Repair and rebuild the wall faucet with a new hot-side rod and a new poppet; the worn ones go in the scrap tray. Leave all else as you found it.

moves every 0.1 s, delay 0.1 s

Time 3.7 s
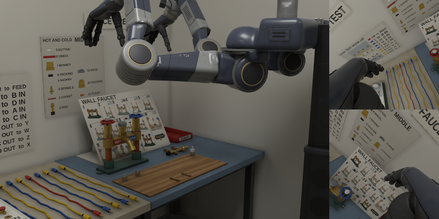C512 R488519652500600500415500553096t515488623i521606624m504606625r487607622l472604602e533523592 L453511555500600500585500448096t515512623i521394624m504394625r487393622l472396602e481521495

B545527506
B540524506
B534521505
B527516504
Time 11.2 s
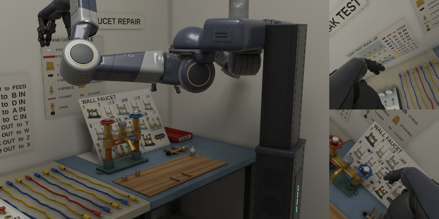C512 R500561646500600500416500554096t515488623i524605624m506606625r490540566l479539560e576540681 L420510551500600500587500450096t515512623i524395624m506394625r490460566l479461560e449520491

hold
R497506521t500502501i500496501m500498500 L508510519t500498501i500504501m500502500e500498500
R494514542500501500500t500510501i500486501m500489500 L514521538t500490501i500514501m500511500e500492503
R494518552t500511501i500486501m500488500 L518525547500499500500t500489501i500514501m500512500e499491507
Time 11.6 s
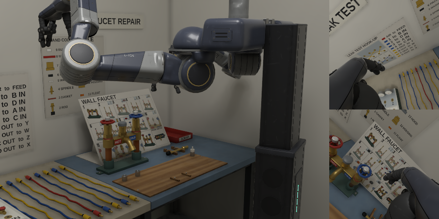C512 R499563651500600500416500554096t515489623i524602625m506605625r490540566l479539560e581544680 L421514557500600500587500450096t515511623i524398625m506395625r490460566l479461560e449519492

R494517552t500513501i500489500m500488500 L518524547t500487501i500511500m500512500e497491515
R494517551500500501500t500512500i500489500m500488500 L517524546t500488500i500511500m500512500e496491520
R494516547t500512500i500489500m500488500 L517525545t500488500i500511500m500512500e497488521
R497510529t500511500i500489500m500488500 L517525544501499500500t500489500i500511500m500512500e496493527
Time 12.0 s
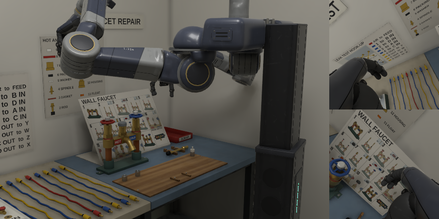C512 R496569671500600499416501554070t515504625i524587626m506590625r490540566l479539560e588549677 L427523575500600499587499451070t515496625i524413626m506410625r490460566l479461560e448516497

R500503510t500511500i500488500m500488500 L517524543t500489500i500512500m500512500e495499534
Rt500510500i500493500m500488500 L516524544t500490500i500505500m500512500
Rt500510500i500494500m500495500 L516525544t500491500i500505500m500505500
Rt500503500i500497500m500495500 L516526543t500497500m500504500
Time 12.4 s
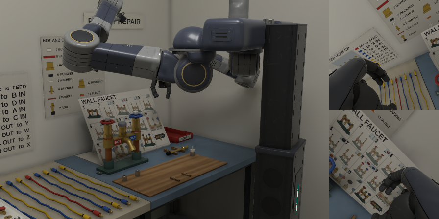C512 R495572679500600500416500554039t515519625i524572626m506573625r490540566l479539560e590551677 L435536598500600500587500452039t515481625i524427626m506427625r490460566l479461560e446515515

Rt500503500 L515527541500499501500t500497500e501506537
Rt500503499i500497499m500497499 L513531535t500493499i499505499m500505499r500499499l500500499
Rt501513497i499493498m500494498r500501498l500500498 L511536528501499500500t500498500i500501500m501500500r500499500l501500500
Rt500501500i499500500m501500500r500501500l501500500 L508543521l501500500
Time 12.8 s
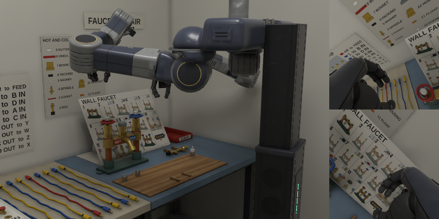C512 R495572679500600500416500554031t515523624i524569626m506570625r490540566l479539560e590551676 L440547613500600499588500452031t515477624i524430626m506430625r490460566l479461560e446518527

Ri500502501m500501501 L506548516l500500501
Rr500500501l500500501 L505550512i500499500
L505548509
L504530504
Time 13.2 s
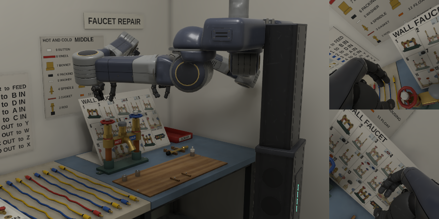C512 R495572679500600500416500554029t515525624i524569626m506569625r490540566l479539560e590551676 L443568622500600500588500453032t515476625i524430626m507429625r490459566l479461560e446529533

Ll500500499
L500499498
L500499498500499500500
R500499498
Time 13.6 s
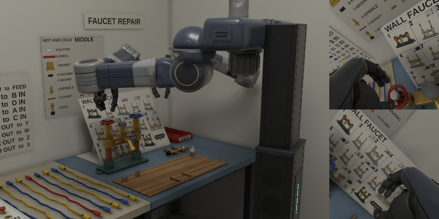C512 R495572679500600500416500554030t515524624i524569626m506569625r490540566l479539560e590551676 L444575623500600500588500453032t515476625i524430626m507429625r490459566l479461559e447534535

hold
hold
hold
R500499498 L501498497
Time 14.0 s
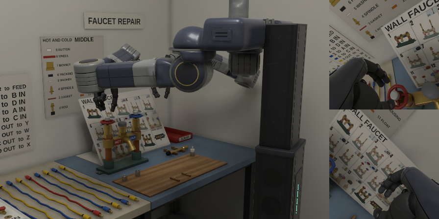C512 R495572679500600500416500554030t515524624i524569626m506569625r490540566l479539560e590551677 L444575623500600500589500454032t515476625i524430626m507429625r490459566l479461559e447534535

R500498497
hold
R500499498 L500499498
hold
hold
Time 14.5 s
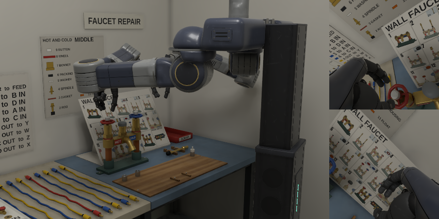C512 R495572678500600500416500554030t515524624i524569626m506569625r490540566l479539560e589551677 L444575623500600500589500454032t515476625i524430626m507429625r490459566l479461559e447533534

L500509498
L500518498
L500520498
L500516499e500505498
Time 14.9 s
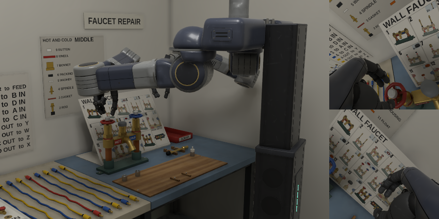C512 R495572678500600500416500554030t515524624i524569626m506569625r490540566l479539560e589551677 L443581623500600500589500454032t515476625i524430626m507429625r490459566l479461559e447537534

L500512499
L500508499
L501504498
L501501498
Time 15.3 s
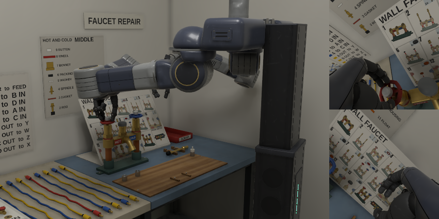C512 R495572678500600500416500554030t515524624i524569626m506569625r490540566l479539560e589551677 L443585623500600500589500454032t515477625i524429626m507429625r490459566l479461559e447538534

hold
hold
Lt500499500i500506500m500505500
L501501498500499500500
L501501498500500500500i500506500m500505500
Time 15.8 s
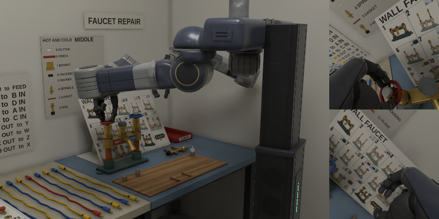C512 R495572678500600500416500554030t515524624i524569626m506569625r490540566l479539560e589551677 L443585623500600500589500454030t515477625i524431626m507432625r490459566l479461559e447538534

L501501498500502500500i500507500m500505500
L501501498500501500500i500507500m500505500
L501500499500499500500i500507500m500505500
Li500502499m500506500
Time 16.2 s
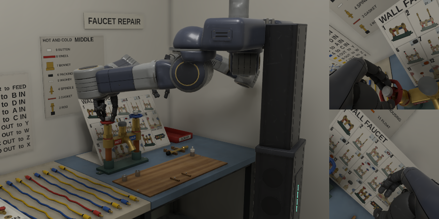C512 R495572678500600500416500554030t515524624i524569626m506569625r490540566l479539560e589551677 L443585623500600500588500453023t515477625i524439626m507438625r490459566l479461559e447538533

L501500499500501500500m500506500
Lt501492499i499506499m499503499
L502500498500499500500t502481495i498511497m499507496r500500497l500500498
Lt503472491i497515495m499511494l501500497
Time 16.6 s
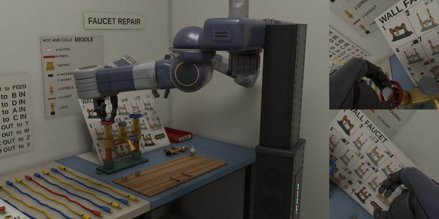C512 R495572678500600500416500554030t515524624i524569626m506569625r490540566l479539560e589551677 L443585623500600500589500454013t515471624i524442626m506443625r490459566l479461559e447538534

L502499498500500499500t502474490i497516493m499512493r500500497
L502491498t503474490i496518492m499513493r499500497l501499497
L502483498i496518493
L501481498m500513494r500500497l500500498
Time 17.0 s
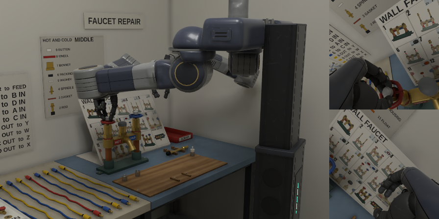C512 R495572679500600500416500554030t515524624i524569626m506569625r490540566l479539560e589551677 L443582623501600500589499454009t514468623i524443626m505446623r490460561l479460555e447537534

L501487498t503482494i497515494m500505498r500499497l500500498
L500493499t503483494m500505498l500500498
Li495514495r500499497l500499498
Ll500499498
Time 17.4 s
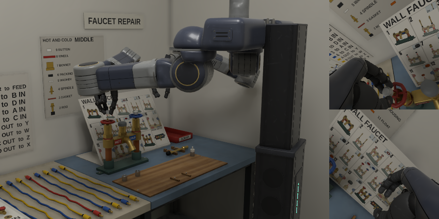C512 R495572678500600500416500554030t515524624i524569626m506569625r490540566l479539560e589551677 L444578623500600500589500454010t514469623i526444626m506445624r490459559l479460553e447536534

hold
L503500495t503484495i497513495m500505498r500499499l500499499
L513500479t503488497i498511496m500503499e496499484
L522503462t502491498i498510496m500502499r499499499
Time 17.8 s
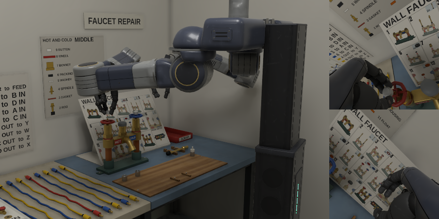C512 R495572678500600500416500554030t515524624i524569626m506569625r490540566l479539560e589551677 L445579621500600500589500454011t515469623i524443626m506445624r490458557l478459551e447536534

L523513458t502492498i497509496m500501499
L521525463
L517534471m500501500e501518480
L514538478e502518483
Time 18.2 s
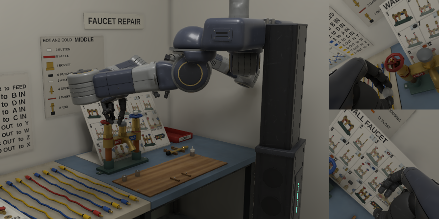C512 R495572678500600500416500554030t515524624i524569626m506569625r490540566l479539560e589551677 L455588604500600500589500454012t515471624i524443626m506444624r490457556l478458551e446542520

L512543480t502492498i499508497m500501500e504521484
L512547480t502493499e505523483
L512548480e507524485
L511547481m501500500e508523486
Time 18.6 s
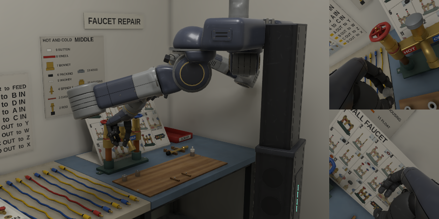C512 R495572678500600500416500554030t515524624i524569626m506569625r490540566l479539560e589551677 L459606597500600500589500454012t515471624i525443626m506444625r490457556l478458551e447549515

L509544486t502493498e507520489
L505539492e507517495
L502523496
L501507498i498507498r500500501l501500501
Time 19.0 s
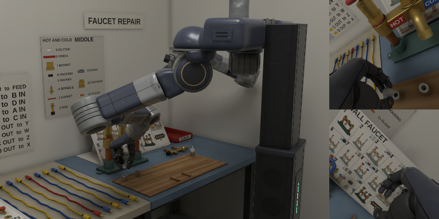C512 R495572678500600500416500554030t515524624i524569626m506569625r490540566l479539560e589551677 L462624592501600500589499454013t515471624i525444626m507443625r490457556l478458551e451558510

hold
hold
L499506500
L498513501
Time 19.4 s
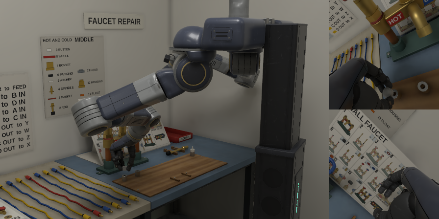C512 R495572678500600500416500554030t515524624i524569626m506569625r490540566l479539560e589551677 L462625592500600500589500454013t515471624i525443626m507443625r490458557l479458552e451559510

L499513500
L500508499
L501504499
L501502499
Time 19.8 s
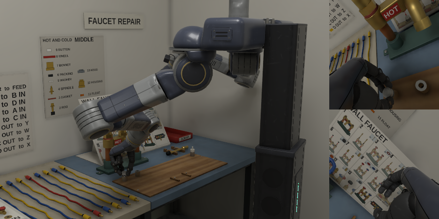C512 R495572678500600500416500554030t515524624i524569626m506569625r490540566l479539560e589551677 L462630593500600500589500454013t515471624i525443626m507443625r490458557l479458552e452561510

L500501499
hold
hold
hold
Lt501497500i499504499
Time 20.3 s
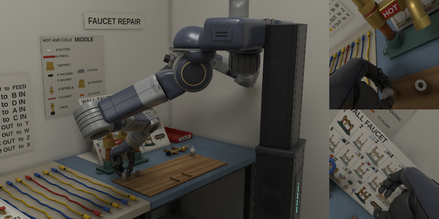C512 R495572678500600500416500554030t515524624i524569626m506569625r490540566l479539560e589551677 L462630593500600500589500454013t515471624i525443626m507443625r490458557l479458552e452562510

L501499499500499501500t500501500i500501500m500501500
L501499499500500501500t500501500i500498500m500498500
Lt500502500i500497500m500497500
L500498499t500503500i500496500m500495500
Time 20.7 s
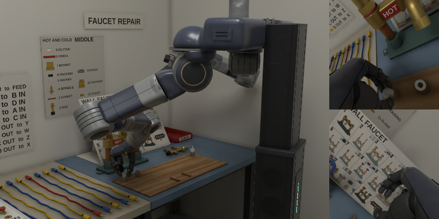C512 R495572678500600500416500554030t515524624i524569626m506569625r490540566l479539560e589551677 L462630593500600500589500454016t515473624i525442626m507442625r490458557l479458552e452562511

L500494499t500507500i500489499m500489500r500500502l500501502
L500481500t500515500i499481499m500482500r500501504l500502503e495490501
L499468501500499500500t500521500i499476499m500477500l501502503e493486502
L497459506500498500500t500517500i499481500m500481500r500499503l501502503e492483506
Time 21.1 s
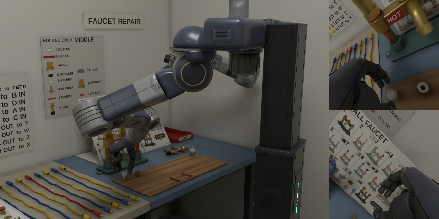C512 R495572678500600500416500554030t515524624i524569626m506569625r490540566l479539560e589551677 L461625593500600500589500454042t515484624i524426626m507427625r490458560l478460554e451560511

L494455511500497500500t500508500r500499503l501501503e491481510
L492453515t500501500r500500502l500500502e492479515
L491453516500498500500r500500502l500500502e493479516
L490453517500497500500r500501501e494478518
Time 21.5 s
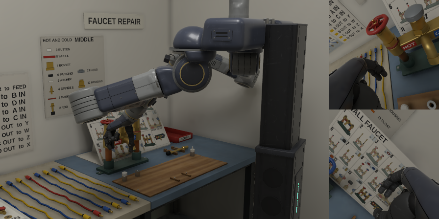C512 R495572678500600500416500554030t515524624i524569626m506569625r490540566l479539560e589551677 L458602599500600500590500457068t515495624i524412626m507412625r490458564l479461558e447549517

L490454517500497500500r500501501l500500502e495478518
L489459517500498500500r500501501e497479518
L488465520500498500500e499482520
L483473528500497500500r500501501e501485524
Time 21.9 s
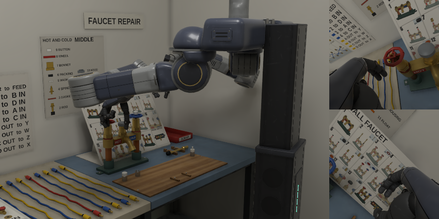C512 R495572678500600500416500554030t515524624i524569626m506569625r490540566l479539560e589551677 L453585608500600500592500461068t515495624i524412626m507412625r490459565l478461560e446540525

L479482534e504488529
L480494533501498500500e505494526
L485506526501498500500e505500520
L491516514501498501500
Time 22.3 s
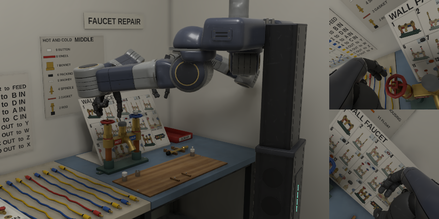C512 R495572679500600500416500554030t515524624i524569626m506569625r490540566l479539560e589551677 L444581622501600499593499464068t515495624i524412626m507412625r490460566l478461560e448537536

L497521503
L500515498
hold
hold
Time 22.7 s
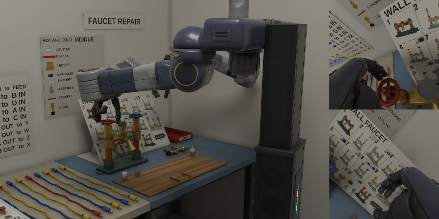C512 R495572678500600500416500554030t515524624i524569626m506569625r490540566l479539560e589551677 L443587623500600500594500465068t515495624i524412626m507412625r490460566l478461560e448540537

hold
L500500499500504500500t500495500i500504500m500505500
L500500499500509500500
L500499498500508500500i500504500m500505500
L501499498500504500500t500496500i500505500m500505500
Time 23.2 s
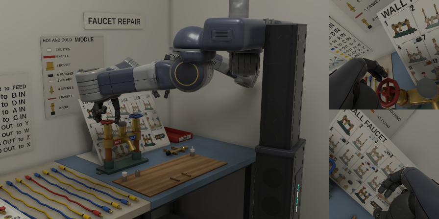C512 R495572679500600500416500554030t515524624i524569626m506569625r490540566l479539560e589551677 L443588623500600500591500458060t515491624i524415626m507416625r490460566l478461560e448541535

Lt500496500m500505500
L500500499500499500500t500496500i500505500m500505500
Lt500496500i500505500m499500500
L501499499501501500500t500501500i500501500
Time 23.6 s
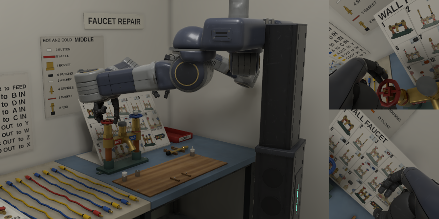C512 R495572678500600500416500554030t515524624i524569626m506569625r490540566l479539560e589551677 L443588623500600500590500457053t515488625i524420626m507421625r490460566l478461560e448541535

L501499499501501500500t500496500i500501500m500502500l501500499
L500500498500499500500t501491499i500503499m500505499r500500497l501499498
Ll501499497
L501498499500500500500t501491499i499505499m500505499r500500497
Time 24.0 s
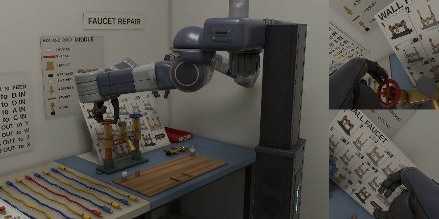C512 R495572678500600500416500554030t515524624i524569626m506569625r490540566l479539560e589551677 L443588623500600500590500456052t515488625i524420625m506421625r490460565l479461559e448541534

L501489499r500500497l501500498
L502480498m500505499l500500498e498487500
L509480493i500505500r500500497l500500498
L519486486
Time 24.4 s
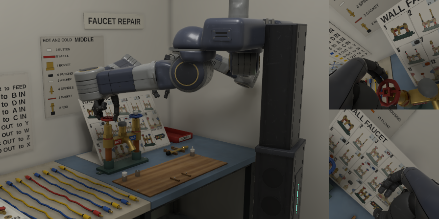C512 R495572678500600500416500554030t515524624i524569626m506569625r490540566l479539560e589551677 L444583623500600500590500456051t515487624i523421625m506421625r490460561l479460556e447538535

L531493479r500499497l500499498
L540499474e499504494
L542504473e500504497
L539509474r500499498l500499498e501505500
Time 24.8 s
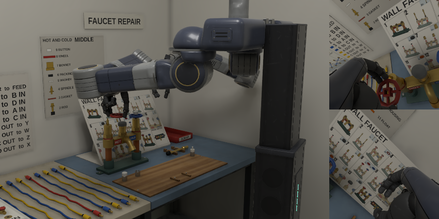C512 R495572678500600500416500554030t515524624i524569626m506569625r490540566l479539560e589551677 L458580614499600501590501456051t515487624i524421625m506421625r490459558l478459553e447538532

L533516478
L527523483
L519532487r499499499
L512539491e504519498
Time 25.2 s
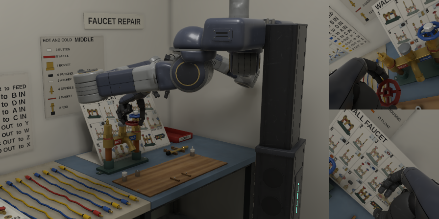C512 R495572678500600500416500554030t515524624i524569626m506569625r490540566l479539560e589551677 L472588606499600500590501456051t515487624i524421625m506421625r490458556l478459551e448545532

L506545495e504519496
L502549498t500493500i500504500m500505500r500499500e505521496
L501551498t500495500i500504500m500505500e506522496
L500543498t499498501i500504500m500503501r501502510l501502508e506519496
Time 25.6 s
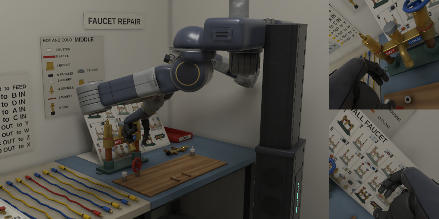C512 R495572678500600500416500554030t515524624i524569626m506569625r490540566l479539560e589551677 L474609605500600500590500456036t516478624i523427625m506427624r490457556l478458551e450553531

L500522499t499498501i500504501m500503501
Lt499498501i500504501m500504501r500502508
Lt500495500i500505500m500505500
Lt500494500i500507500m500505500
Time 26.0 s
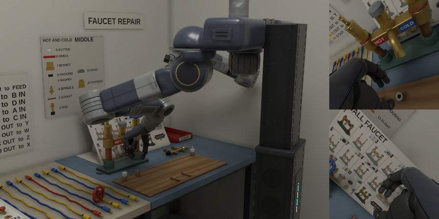C512 R495572678500600500416500554030t515524624i524569626m506569625r490540566l479539560e589551677 L474618605500600500590500456029t515475625i523431626m506431625r490460565l479461559e451556530

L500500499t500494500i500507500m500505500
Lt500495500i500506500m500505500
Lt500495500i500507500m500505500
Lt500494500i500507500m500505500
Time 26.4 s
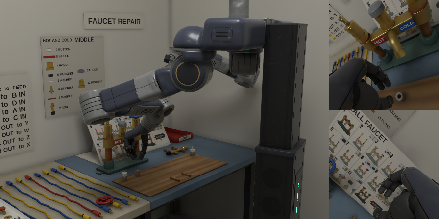C512 R495572678500600500416500554030t515524624i524569626m506569625r490540566l479539560e589551677 L474618605500600500590500456014t515468625i524440626m506438625r490460566l479460559e451556530

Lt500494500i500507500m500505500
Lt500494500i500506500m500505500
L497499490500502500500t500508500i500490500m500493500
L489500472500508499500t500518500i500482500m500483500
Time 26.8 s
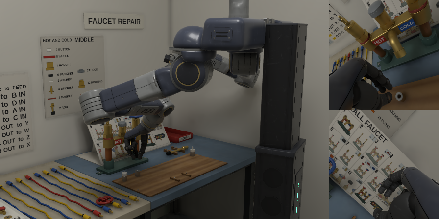C512 R495572678500600500416500554030t515524624i524569626m506569625r490540566l479539560e589551677 L474618604500600500590500456000t515461625i524447626m506444626r490460566l479460559e451556529

L482500458501512498500t500525500i501476500m500476500e489482440
L480500453501513497500t500525499i500475499m500476500e492475430
L481500453501513497500i500482499e500472431
L482500454501513497500e507468432
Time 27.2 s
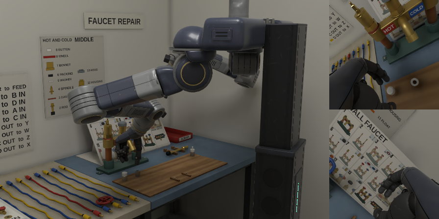C512 R495572678500600500416500554030t515524624i524569626m506569625r490540566l479539560e589551677 L467618590502600500582498443049t515486625i524422626m506420626r490460566l479460559e448550508

L483500454500513497500e513464438
L482501455500513497500e517459447
L483502457500513497500e518458457
L483504460501513497500e517457472
